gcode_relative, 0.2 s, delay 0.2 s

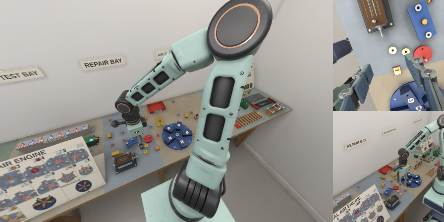R 333 116 170, 0 0 -100, 100 0 0, 64. Base. Camera -5 104 714, 65 -27 -71, -38 -92 0

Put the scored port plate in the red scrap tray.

G91 G1 X-2.4 Y40.0 Z-16.4 A-0.1 B-0.2 C0.0 S64.0
